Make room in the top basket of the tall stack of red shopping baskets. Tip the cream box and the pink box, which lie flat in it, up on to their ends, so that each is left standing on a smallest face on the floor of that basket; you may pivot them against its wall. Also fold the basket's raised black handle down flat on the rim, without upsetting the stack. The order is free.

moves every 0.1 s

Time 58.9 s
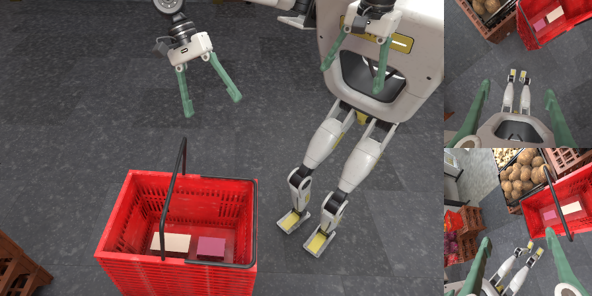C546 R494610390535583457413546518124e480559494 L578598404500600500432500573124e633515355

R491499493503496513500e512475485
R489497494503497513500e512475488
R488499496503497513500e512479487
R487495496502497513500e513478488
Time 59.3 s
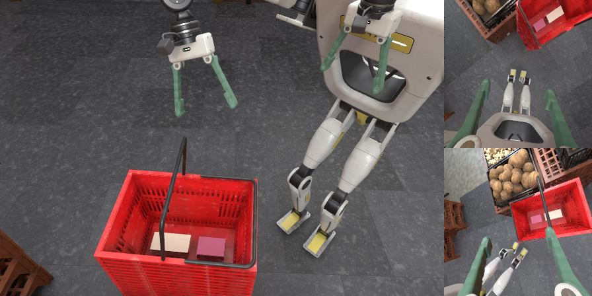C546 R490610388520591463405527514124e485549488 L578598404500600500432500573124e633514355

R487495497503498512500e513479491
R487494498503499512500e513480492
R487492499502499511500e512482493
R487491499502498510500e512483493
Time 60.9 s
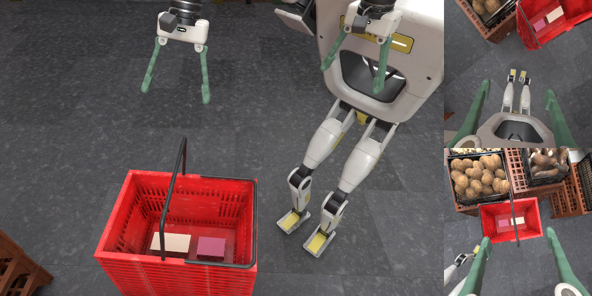C546 R473598387482594472402484509124e500529480 L578598404500600500432500573124e634514355

hold
R500500500
hold
hold
R500503500 L500502500
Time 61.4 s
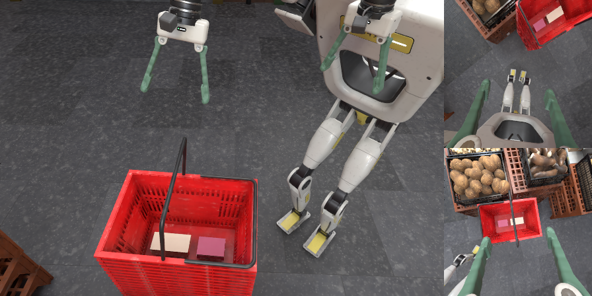C546 R473598387481594472402483509124e500529480 L578598404500600500432500573124e634514355

R500509500e493516496 L500508500e493512495
R500517499501500499500e487530494 L499515499e489524491
R498524500e486537494 L499520499501500499500e487530491
R498524499e487534497 L498523499e488531492
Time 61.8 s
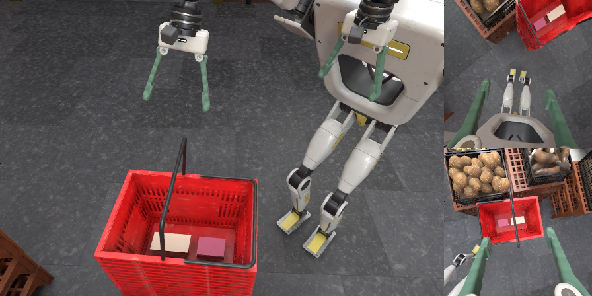C546 R472605387482594473402484509124e496540479 L578604403500600501432500573124e630523351

R500527500e490530499 L500527500e488531492
R501522500e494523500 L501523501e492526495
R501518500e497519500 L501519501e495521498
R501517500e498518500 L501517500e497519499
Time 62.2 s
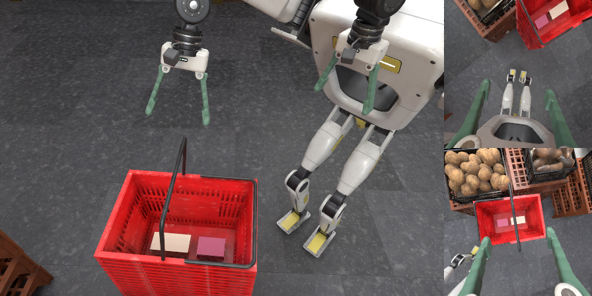C546 R472616387482594473402484509124e492551478 L578614404501600501432500573124e626535348

R500518500e497519501 L500519500e498519499
R499519500e497519501 L500520500e498519499
R500521501e496520501 L500521500e496521498
R500519500e497519501 L500520500e496520498
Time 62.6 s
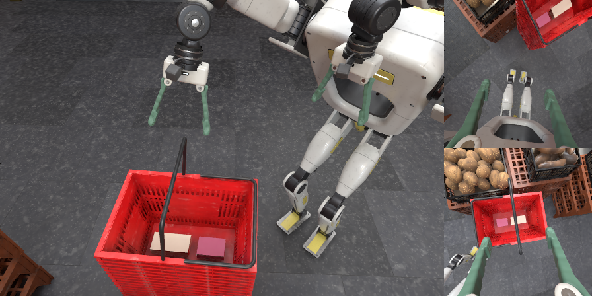C546 R472624387482594473402484509124e491559479 L578623404501600501432500573124e625544347

R500517500e498517500 L500518500e497518499
R500517500e497517501 L500517500e498518499
R500519500e497519501 L500519501e497519498
R500518500e497518501 L500519500e497519498
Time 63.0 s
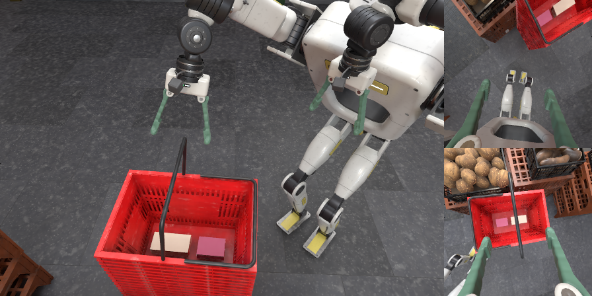C546 R473632387482594472402484509124e490567479 L578631404501600501432500573124e624552347

R500514500500500501500e498516501 L500515500499500501500e498517499
R501508500e500511501 L501509500e500511501
R501502501
hold
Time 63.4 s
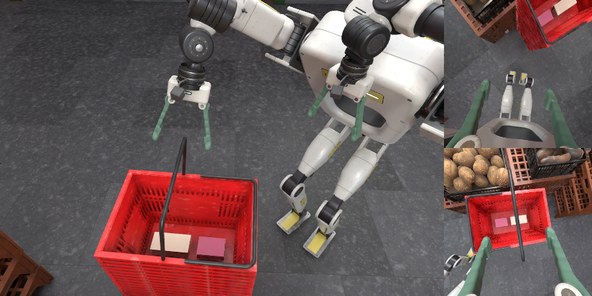C546 R473636387481594472402483509124e489572479 L578636404500600500432500573124e624557347

hold
L499501500
hold
R499504499500500500466
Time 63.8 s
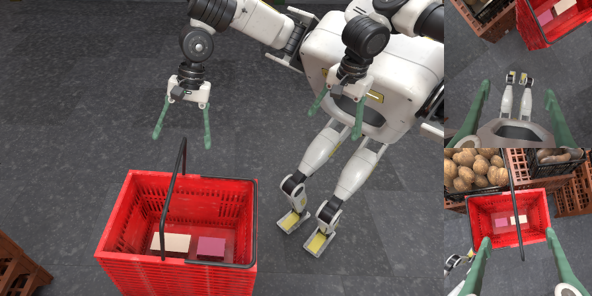C546 R473636387481594472402483509124e489572479 L578636404500600500432500573124e623557347

R498510497e500500501
R497518495499500500460e500499501
R496522493499500499460e500500500
R495524493500500499460e499504497
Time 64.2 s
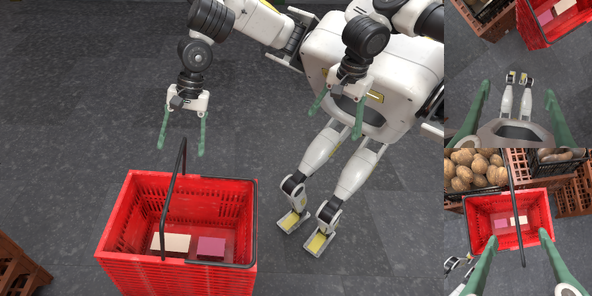C546 R471643385481594472402483509087e490572479 L578635404500600500432500573124e623557347

R495524493500500500460e497508495
R496522493499500500464
R497519494
R497515496
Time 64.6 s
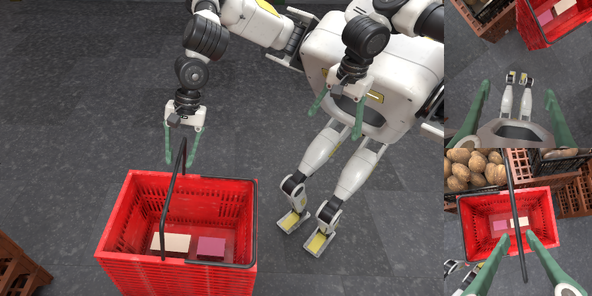C546 R470652382482594472402484509036e488576476 L578636404500600500432500573124e623557347

R498508498
hold
hold
R500500500500500500473
R500500500
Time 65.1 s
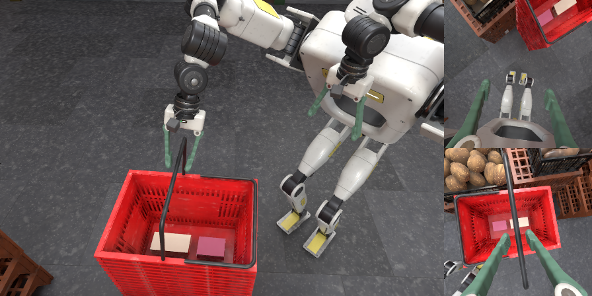C546 R469654382482594471402484509036e487577476 L578636404500600500432500573124e623557347

hold
hold
hold
hold
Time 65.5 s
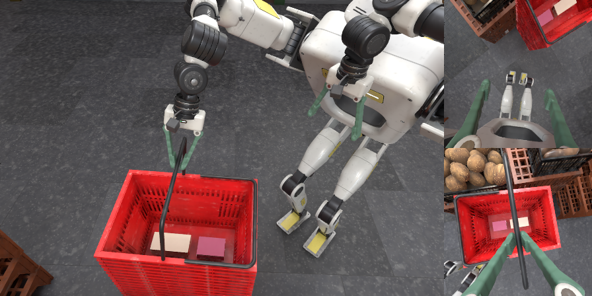C546 R469654382482594472402484509009e487577476 L578636404500600500432500573124e623557347

hold
hold
R488499501
R475499503500500501500
R465502504 L500500500
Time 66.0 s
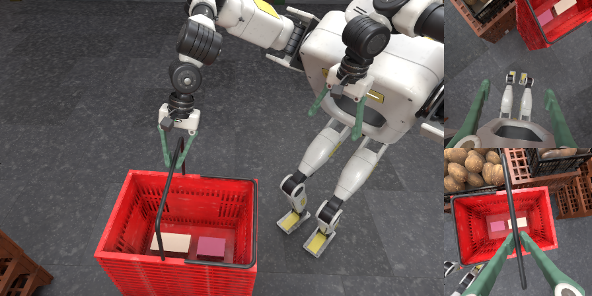C546 R464654382481594472402483509009e487578476 L578636404500600500432500573124e623557347

R459505504
R457509504500500501500
R459512504e498509494
R461516504e498510493
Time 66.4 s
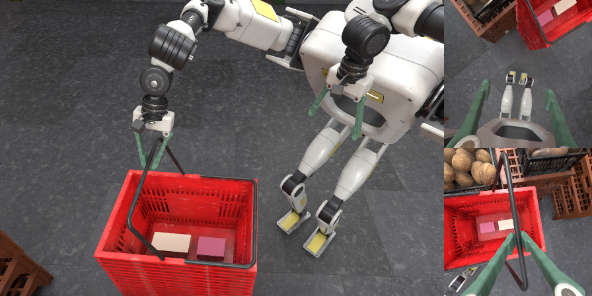C546 R446657384481594472402483509009e486582474 L578636404500600500432500573124e623557347

R462519504500500502500
R464524503
R466529503
R469532503
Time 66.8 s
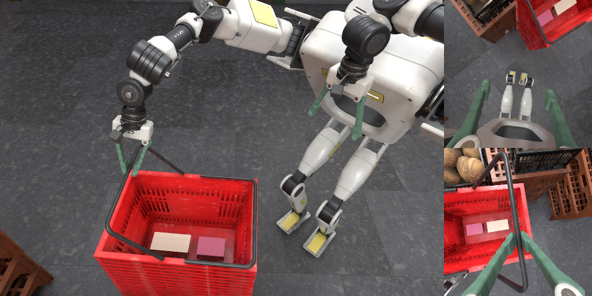C546 R430667385480594472402482509009e484589469 L578636404500600500432500573124e623557347

R473534502500500502500
R477536502
R480538502
R485538502
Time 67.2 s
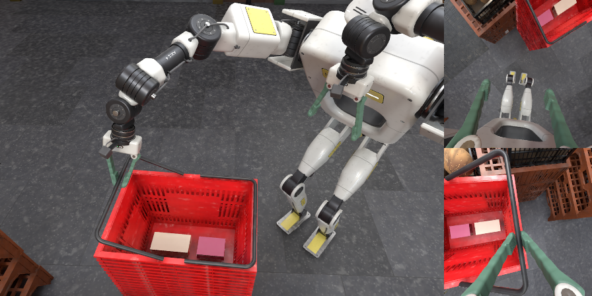C546 R419683386479594472402481509009e483601465 L578635404500600500432500573124e623557347

R489536501
R494529500500500501500
R497521499
R499511499
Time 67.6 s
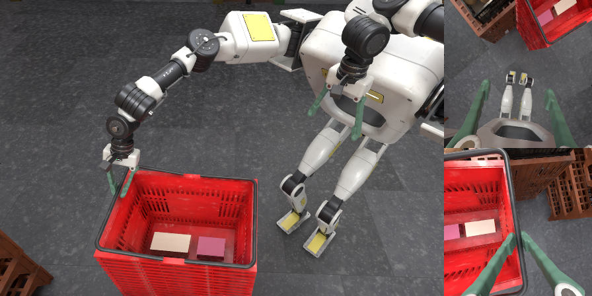C546 R416695387478594472402480509009e483610462 L578636404500600500432500573124e623557347

hold
hold
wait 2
R501500500500500500523
hold
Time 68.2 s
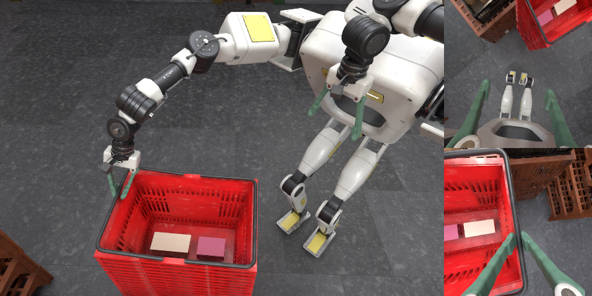C546 R416696386478594472402480509009e482610463 L578636404500600500432500573124e623557347

hold
hold
hold
hold
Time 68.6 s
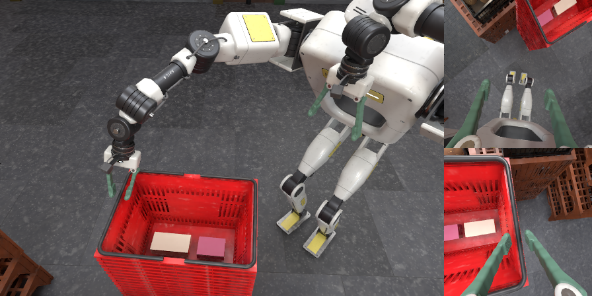C546 R416696386478594472402480509032e482610463 L578636404500600500432500573124e623557347

R499499500500499501504
R501492502500495501500
R504484503500490500506
R507482503500486500500e495482512
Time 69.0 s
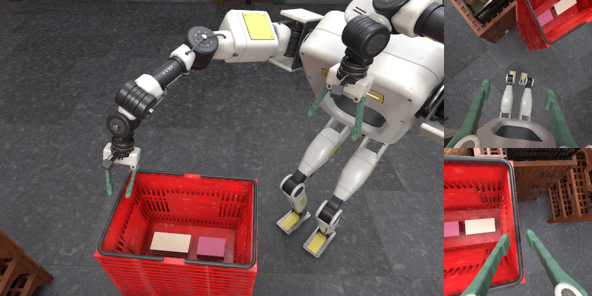C546 R417693387479593471402479501042e481607465 L578636404500600500432500573124e623557347

R511485502500484500505
R517492499500483500500
R521499495500482500505
R524504493500483500500
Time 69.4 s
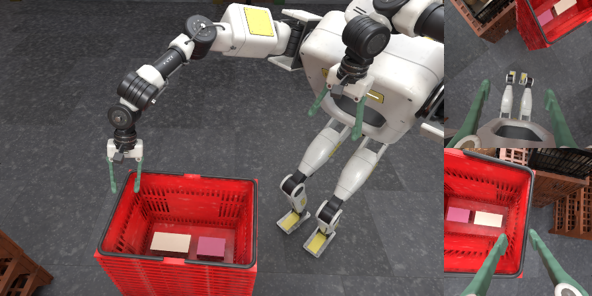C546 R424689387487593466405478477052e480602471 L578636404500600500432500573124e623557347

R525505492500483500505
R525506492500483499500
R525506492499483499506
R526506492499483500500
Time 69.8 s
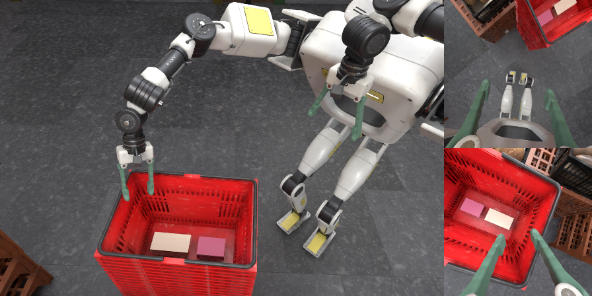C546 R435692383496593464414478453063e479601472 L578636404500600500432500573124e623557347

R525505493500483500505
R525505492500483500500
R526506492500483500505
R525506493500483500500
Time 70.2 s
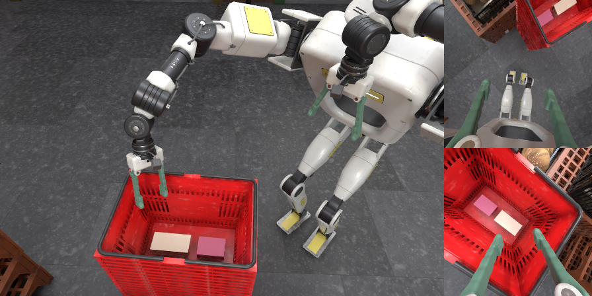C546 R446694380505593464429478433073e480601471 L578636404500600500432500573124e623557347

R525506493500483500505
R525507493500483500500
R525509493500483500506
R524511493499483500500
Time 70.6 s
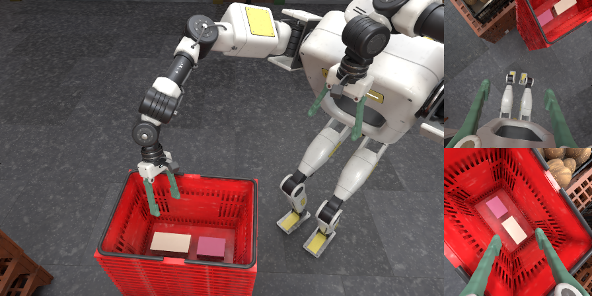C546 R456697377513593466449478417084e481601468 L578636404500600500432500573124e623557347

R524514494500483500505
R522518495500483500500e503513487
R521522495500483500505e504517486
R520529497500483500500
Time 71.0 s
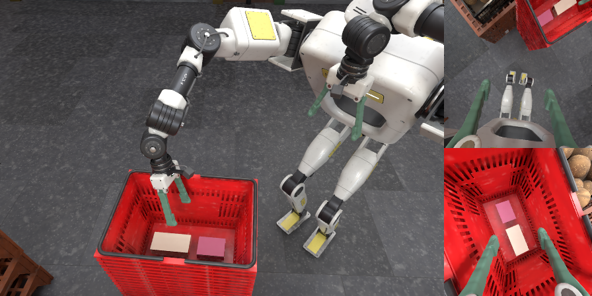C546 R467705375522593471472477407094e483606462 L578636404500600500432500573124e623557347

R518532498500484500500
R513527499499488500500
R508518500499493500500
R504508500500497500500
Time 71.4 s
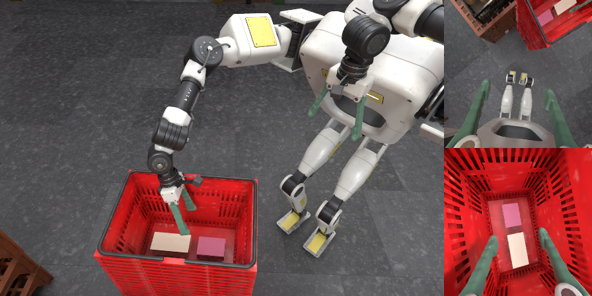C546 R472716374527593475490477403094e485613458 L578636404500600500432500573124e624557347

R501502500500499500503
R500500500500500500503
R500500500500500500503
hold
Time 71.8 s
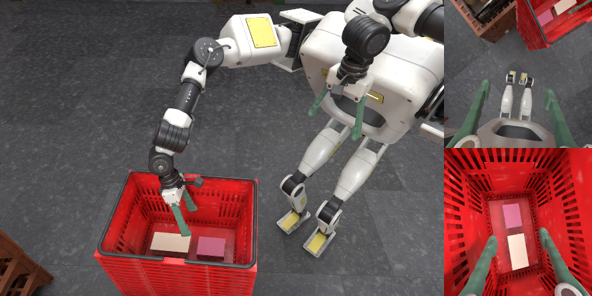C546 R473717374527593475491477403097e485613457 L578636404500600500432500573124e624557347

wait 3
L500501500
R499499500 L500503500
Re498503502 L500505500e498505499
Re497504502 L500508500e498508499
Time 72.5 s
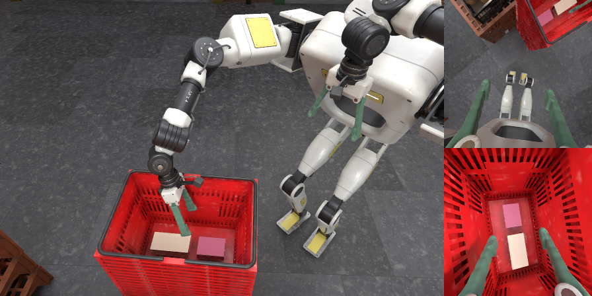C546 R473716374527593475491477403097e485613457 L578637404500600500432500573124e623558346

Re497503503 L500511500e498511499
R500498500e497502503 L500513500e498512498
Re496504503 L500514500e497515498
Re496504503 L500516500e497517498
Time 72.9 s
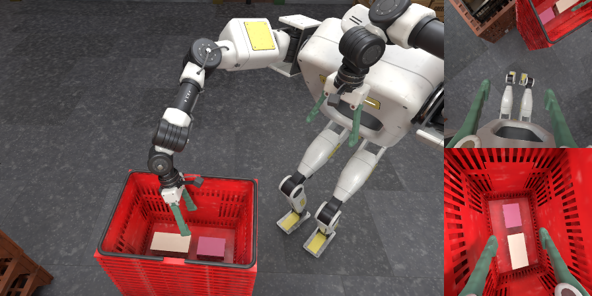C546 R473716374527593475491477403097e484615459 L578642404500600500432500573124e622564345

Re496505503 L500518500e497519497
Re496505504 L499519500e496520497
Re496506504 L499521500e496521497
Re496507504 L500522500e496522496
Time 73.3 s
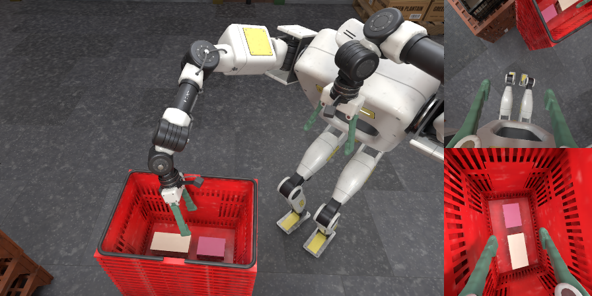C546 R473716374527593475491477403097e482617461 L578651404500600500432500573124e620572344

Re496507503 L500522499e496522496
Re496507503 L500522499501500499500e495522496
Re497507503 L499523499e494524495
Re497508503 L497525498501500499500e493526494
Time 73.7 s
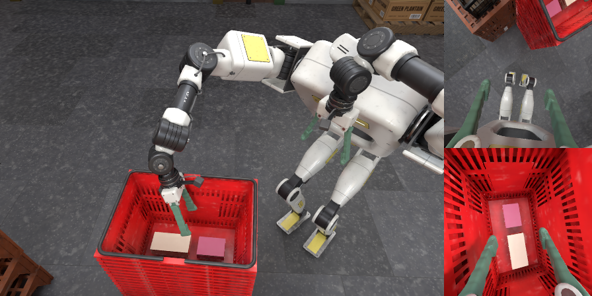C546 R473716374527593475491477403097e480621462 L578661403501600501432500573124e618582342

Re497509503 L496525497501500498500e493526494
Re497508502 L497523497502500498500e493524494
Re498507502 L497521497e494522493
R500500500e498506501 L498518497501500499500e495520495
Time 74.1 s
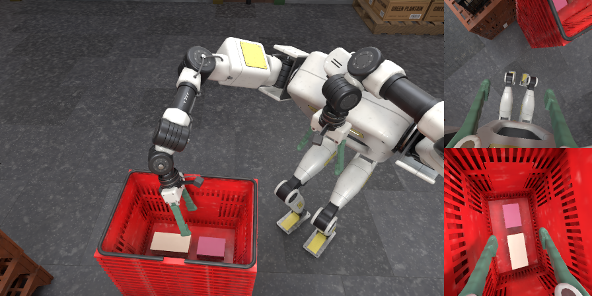C546 R473716374527593475491477403097e479624464 L576671402503600503432500573124e615593340

Re499506501 L498516498e495517496
R500502500e499505501 L498513499e496513497
Re499503500 L499509499501500499500e497510497
L500506499
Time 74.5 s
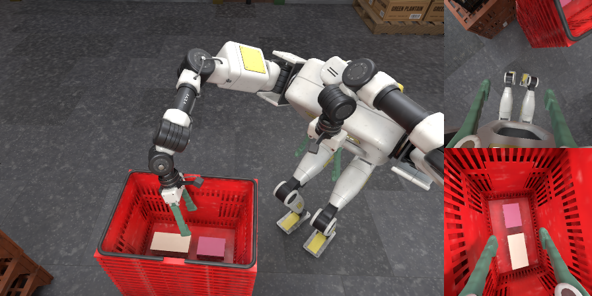C546 R473717374527593475491477403097e478626464 L576677401504600504432500573124e613599338

L500503500500500500500
L500501500
hold
hold
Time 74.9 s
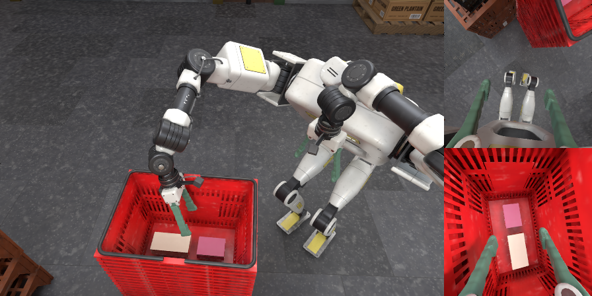C546 R473717374527593475491477403097e478626464 L576677401504600504432500573124e613600338

R501503499
R506512498503500498500e501512489
R512522497506500496500e504520479
R516532495508500495500
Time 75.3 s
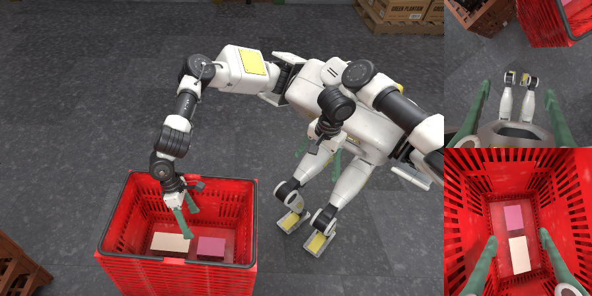C546 R475721373530593479490481402097e479631460 L576678401504600504432500573124e613600338

R518535494509499494500
R520536494510499494500
R519534494509500494500
R514526495506500496500
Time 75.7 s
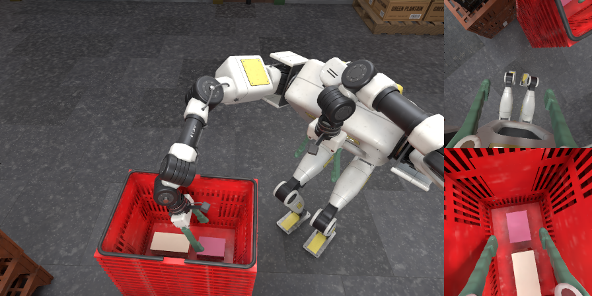C546 R483736371538592493490496401097e486641444 L576677401504600504432500573124e613600338

R508516497504500498500
R504507499502500499500 L500500501
hold
hold
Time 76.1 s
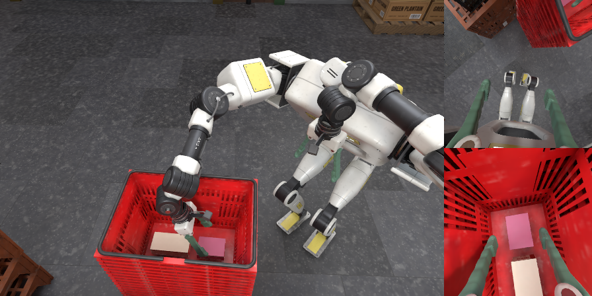C546 R486741370540591496490500400097e489645439 L576677401504600504432500573124e613600338

hold
hold
R499512499
R498524498500500500495
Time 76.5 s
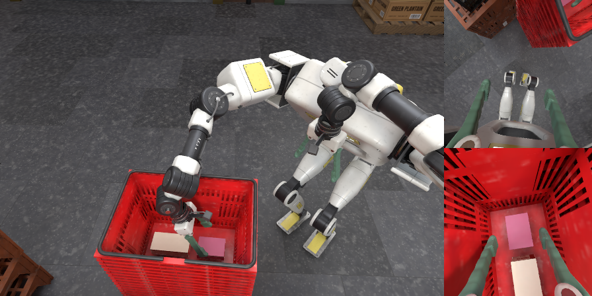C546 R486742370540591496490500400097e489646439 L576677401504600504432500573124e613600338

R499530498
R499528498500500500491
R499524499
R500519499
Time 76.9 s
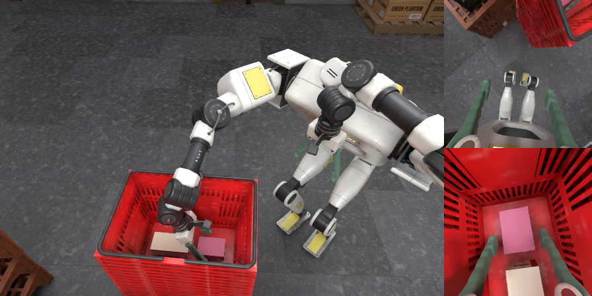C546 R485754369541591497490501400097e491655436 L576678401504600504432500573124e613600338

R500511500
hold
hold
R500500500500500500480
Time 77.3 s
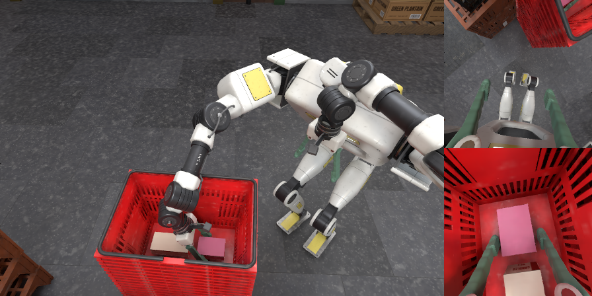C546 R485757369541591496490500400088e491657436 L576678401504600504432500573124e613600338

R500500500
hold
hold
hold
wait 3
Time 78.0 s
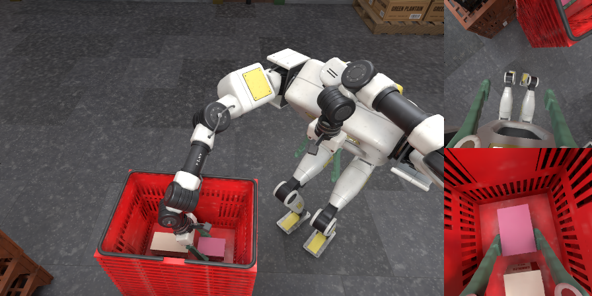C546 R485757369541591496490500400069e491657436 L576678401504600504432500573124e613600338

Re503505498
R500499499500500501500
R501497499501500506500e500497501
R503493500501500511500
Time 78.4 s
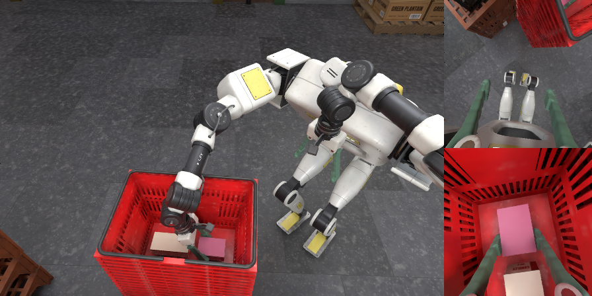C546 R486757369535594497490500400069e491658435 L576678401504600504432500573124e613600338

R504489501502500514500 L500500500
R505487500502500516500
R508487499502499517500
R509488498502499517500
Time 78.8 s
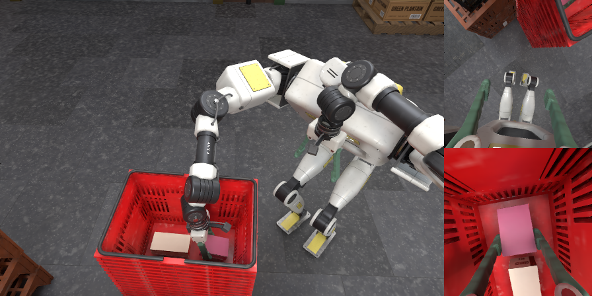C546 R488751369511599499491500400069e489649438 L576678401504600504432500573124e613600338

R510490499502500517500
R510491499502500517500
R511491499502500517500
R513491498502500515500
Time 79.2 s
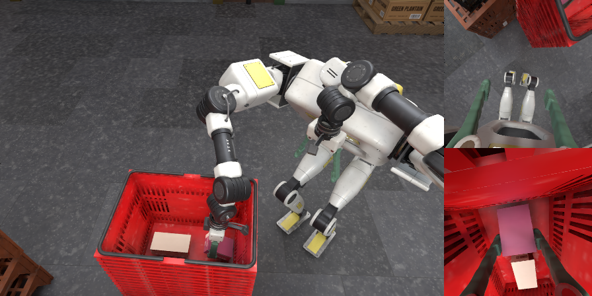C546 R493747368486599501491500400069e495642434 L576678401504600504432500573124e613600338

R513489499501500509500
R512487499
R514486499500500494500
R518487498499500487500
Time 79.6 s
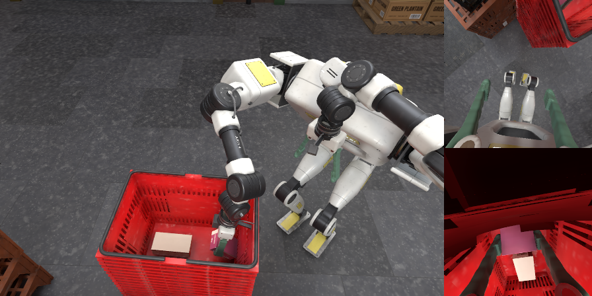C546 R498742368486599502490500400069e499638432 L576678401504600504432500573124e613600338

R519491498498500484500
R521497498498500482500
R518502498499500483500
R513507498499500486500
